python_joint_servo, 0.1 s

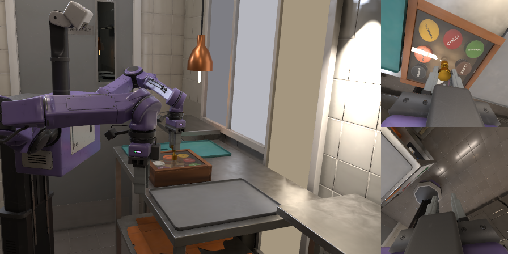R joints 151 66 39 108 -32 -111 64, 453 -353 197, 0 0 -100, 6 -100 0, 32. L joints 147 62 36 122 -42 -93 115, 422 276 128, 0 0 -100, 66 -75 0, 30. Torso joints 767. Base. Camera 695 -1203 561, -13 97 -22, 99 15 4
right.servo_j([2.644, 1.159, 0.679, 1.886, -0.560, -1.938, 1.117])
right.gripper.move(0.032)
left.servo_j([2.574, 1.081, 0.626, 2.132, -0.739, -1.618, 2.003])
left.gripper.move(0.030)
torso.move(0.767)
base.move(0.000, 0.000, 0.000)

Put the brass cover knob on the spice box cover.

left.servo_j([2.556, 1.082, 0.619, 2.138, -0.769, -1.592, 1.999])
left.gripper.move(0.022)
